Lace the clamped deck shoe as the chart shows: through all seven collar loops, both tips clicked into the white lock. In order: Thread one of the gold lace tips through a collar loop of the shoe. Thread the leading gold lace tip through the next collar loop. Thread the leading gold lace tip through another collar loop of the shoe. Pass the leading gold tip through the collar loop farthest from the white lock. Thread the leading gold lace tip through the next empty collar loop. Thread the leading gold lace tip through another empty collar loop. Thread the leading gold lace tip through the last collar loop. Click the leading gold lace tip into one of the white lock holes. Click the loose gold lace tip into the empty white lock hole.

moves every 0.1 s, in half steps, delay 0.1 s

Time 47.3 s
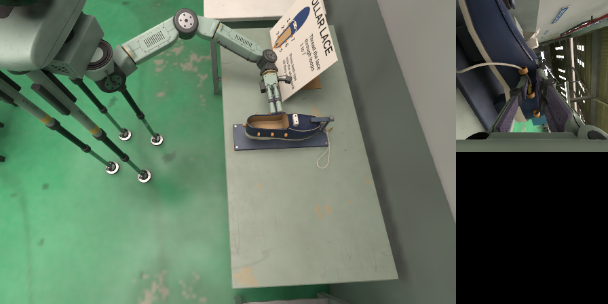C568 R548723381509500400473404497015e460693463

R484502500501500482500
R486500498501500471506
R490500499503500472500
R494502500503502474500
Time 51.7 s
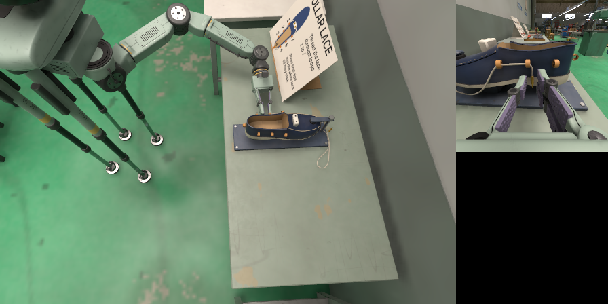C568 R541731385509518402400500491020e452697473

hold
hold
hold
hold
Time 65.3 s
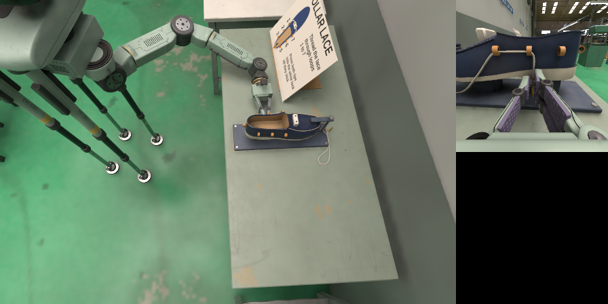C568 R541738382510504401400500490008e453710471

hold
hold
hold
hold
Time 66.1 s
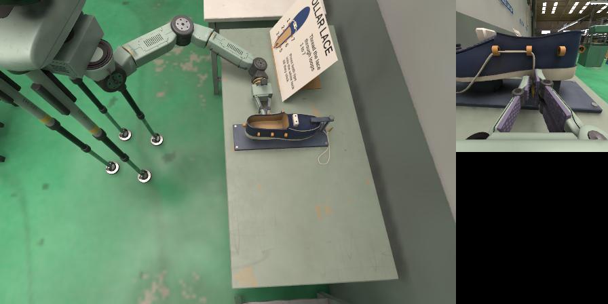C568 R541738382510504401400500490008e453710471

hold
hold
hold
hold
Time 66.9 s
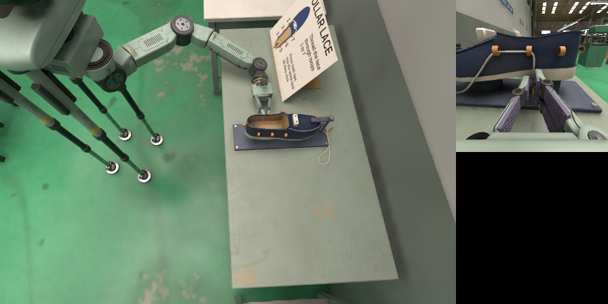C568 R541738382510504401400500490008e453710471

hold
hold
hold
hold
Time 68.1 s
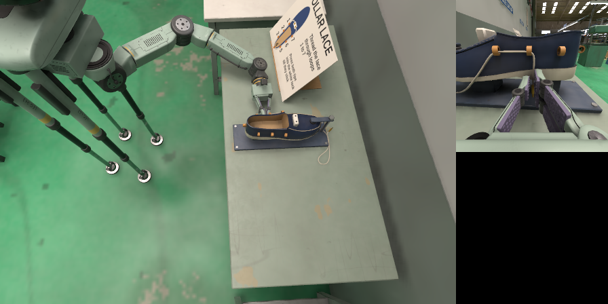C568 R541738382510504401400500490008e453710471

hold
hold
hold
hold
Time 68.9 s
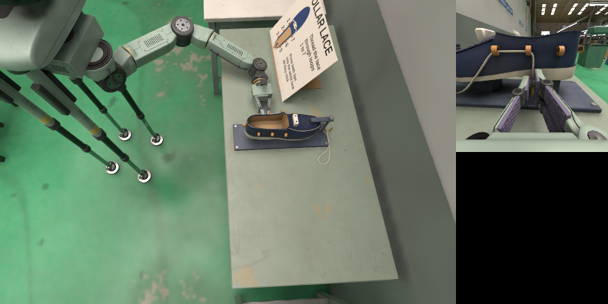C568 R541739382509502400400500491008e453712471

hold
hold
hold
hold
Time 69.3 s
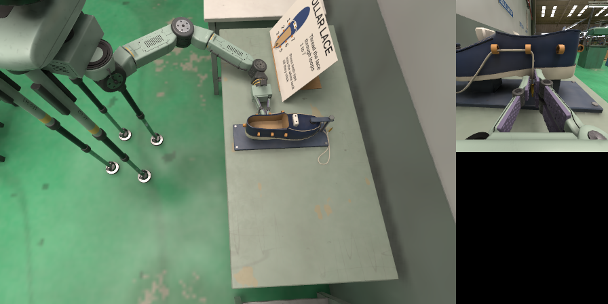C568 R541739382510501400400500490008e453712471

hold
hold
hold
hold
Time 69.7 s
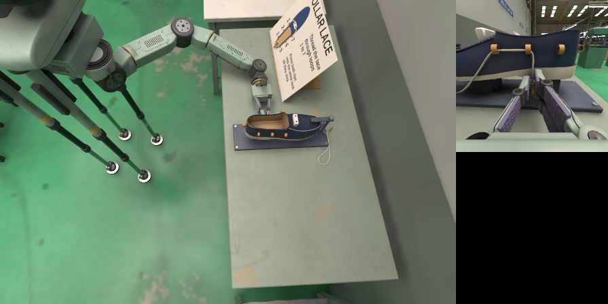C568 R541739382510501400400500490008e453712471

R500500494502500501492
hold
R500502494500502500500
hold
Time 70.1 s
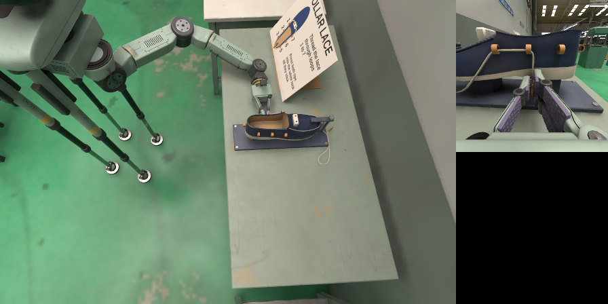C568 R541739382510501401400500490002e453712471

hold
hold
hold
hold
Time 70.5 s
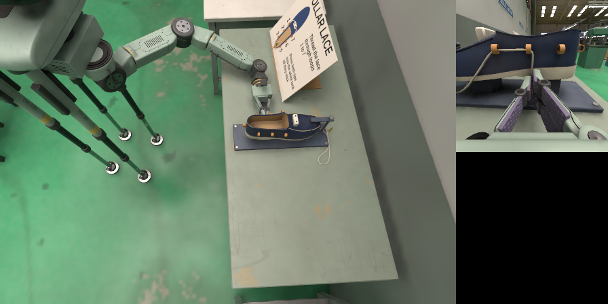C568 R541739382509501400400500491002e453712471

R497496503
R496492514502500501500
R498480514
R498470508500500500500e494478509
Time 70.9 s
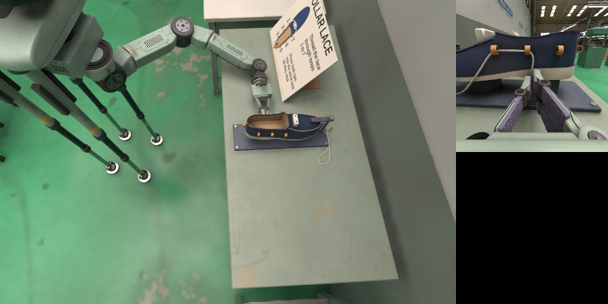C568 R541738384509502400400500491002e452711472

R498470499e497480505
R499476498498500499500e501488502
R501486496
R501494498
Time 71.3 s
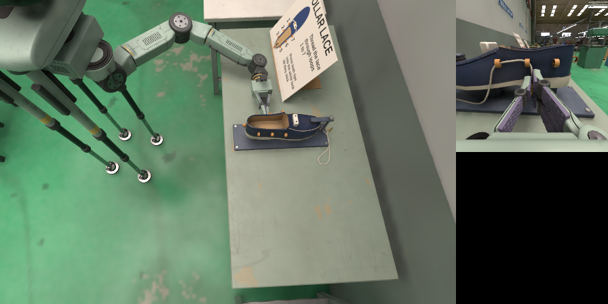C568 R540732384509501400400500491002e452708473

hold
hold
hold
hold
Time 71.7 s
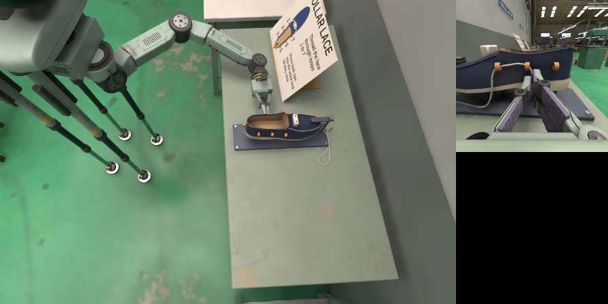C568 R541732383509501400400500491002e452707473

hold
hold
hold
hold
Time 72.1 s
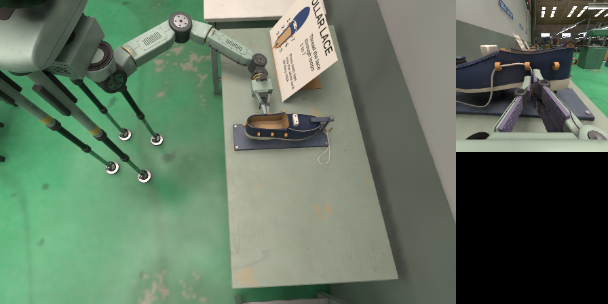C568 R541732383509501400400500491002e452707473

R502504501
R502506501499502502506
R502506501
R501502498500500500500
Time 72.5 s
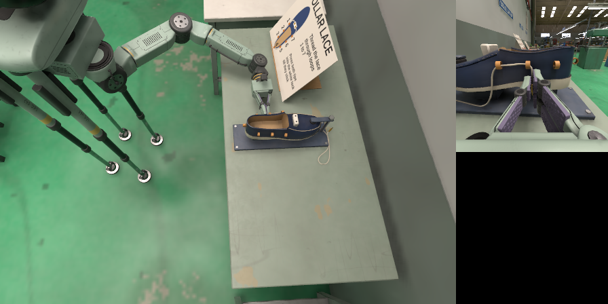C568 R541732384509500400400499491009e453708472

hold
R500500500
hold
hold
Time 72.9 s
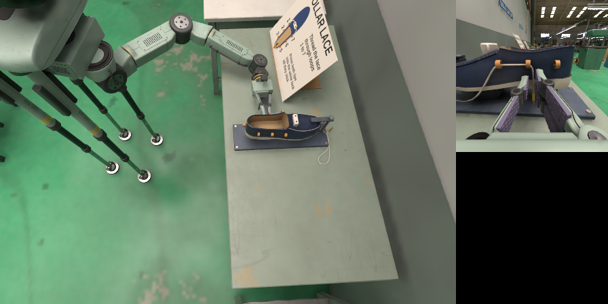C568 R541733384509500400400500491012e453708472

R501502498
R501506498
R501508496
R501508496
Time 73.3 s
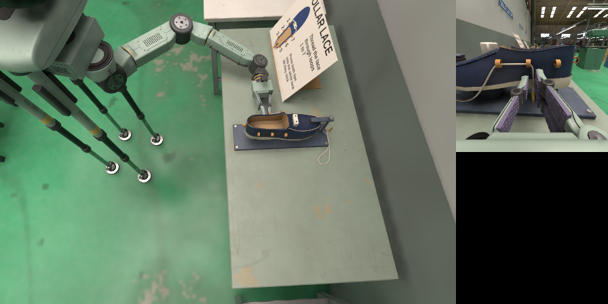C568 R541733383509500400400500491012e453709472

R499508498
R499508498
hold
hold
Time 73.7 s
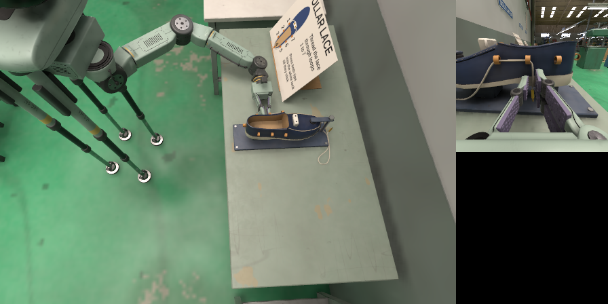C568 R541735382509500400400500491012e453710472

R502500501500500500497
hold
R500500500
hold
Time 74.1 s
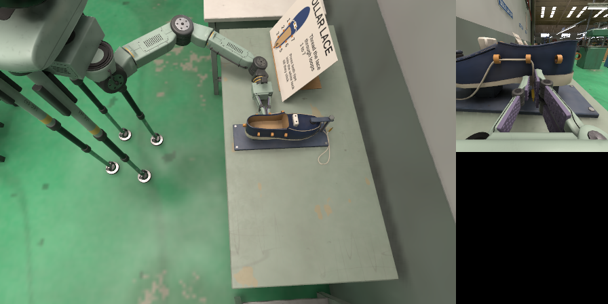C568 R541735382509500400400500491008e453710471

hold
hold
R500508500
R498516499
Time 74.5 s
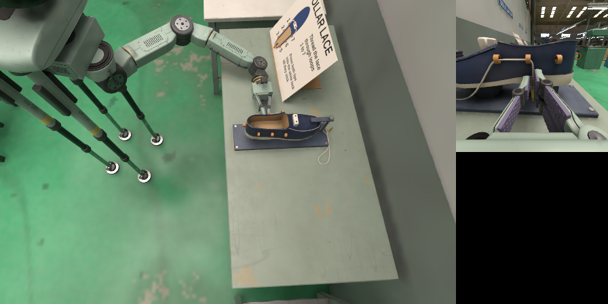C568 R541735383509500400400500491008e453710472

R498520499
R498516499502500501500
R492510498
R484502498500500500500
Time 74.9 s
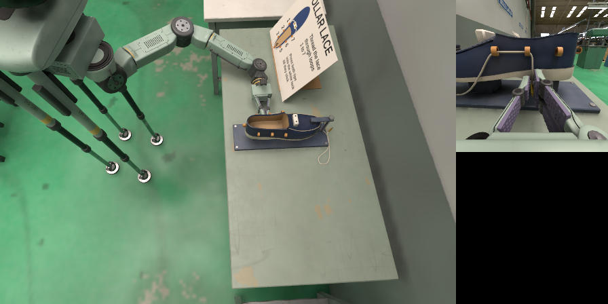C568 R541739382509501400400500491008e453712472

R480496499
R478494498
R480492499e486488515
R480490499e486488515
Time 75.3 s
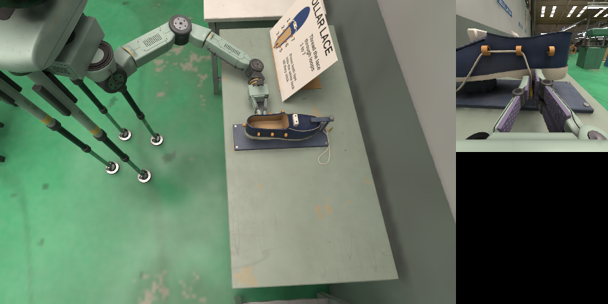C568 R536738382509501400400500491008e450711475

R482486499498500499500e488490513
R484486498
R490490497
R497496497
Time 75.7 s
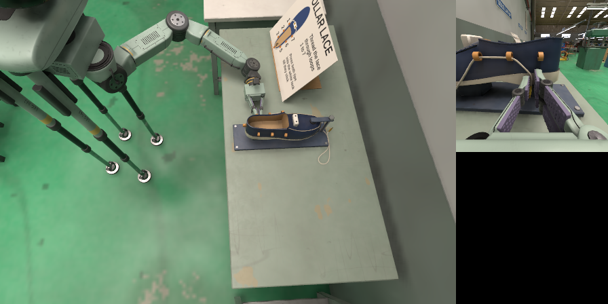C568 R533735381509500400400500491008e447709477

hold
hold
hold
hold
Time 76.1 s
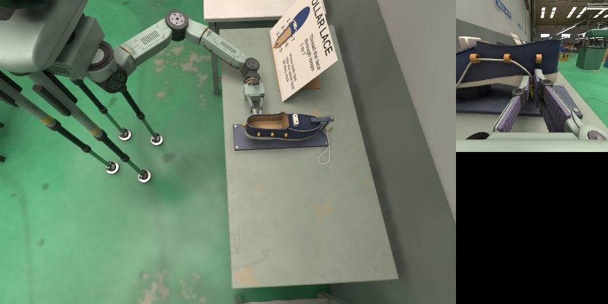C568 R532735381509500400400500491008e448709477

hold
hold
hold
hold
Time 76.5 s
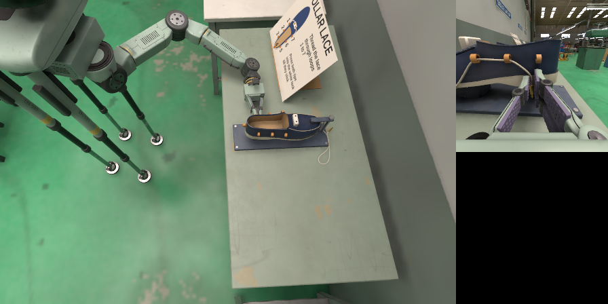C568 R532735381509500400400500491008e448709477

hold
hold
hold
hold
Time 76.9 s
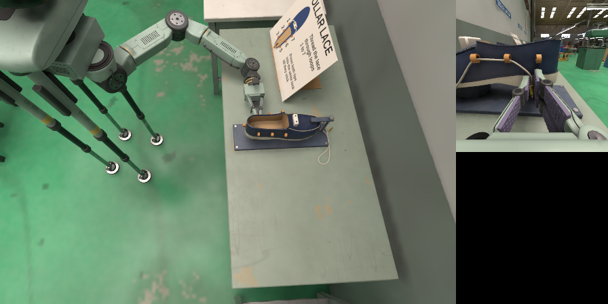C568 R532735381509500400400500491008e448709477

hold
hold
hold
R510508503
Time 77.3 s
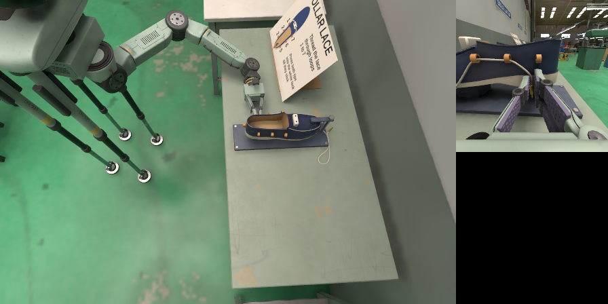C568 R532735381509500400400500491008e448709477

R519514505
R524516504502500501500
R526514503
R528510503502500501500
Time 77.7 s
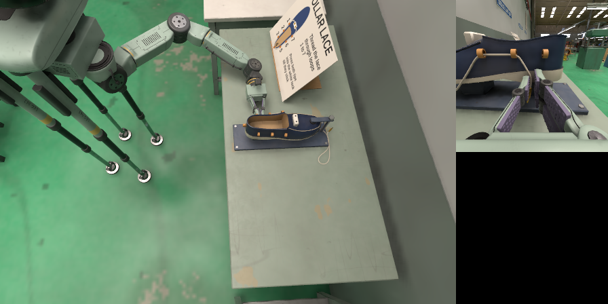C568 R537738382509501400400500491008e451711474

R527506501504500499500
R515510500506500500500
R504514501506500500500
R501510502
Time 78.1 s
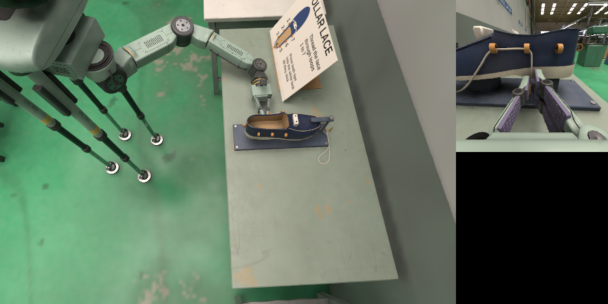C568 R541740382508504400400500492008e453711471

hold
hold
hold
hold
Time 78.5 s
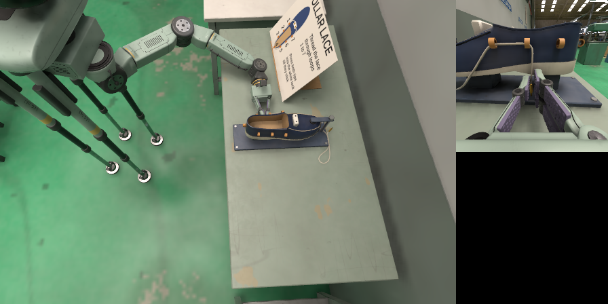C568 R541741383509505400400500491008e453711471

hold
hold
hold
hold
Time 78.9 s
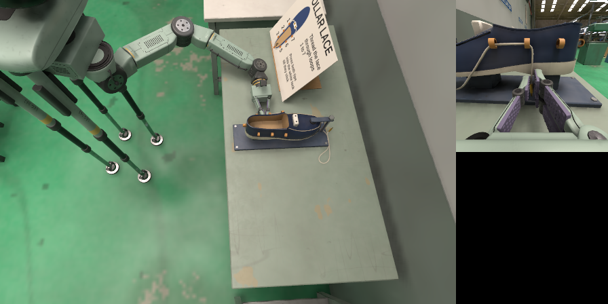C568 R541741383509505401400500491008e453711471

hold
hold
hold
hold
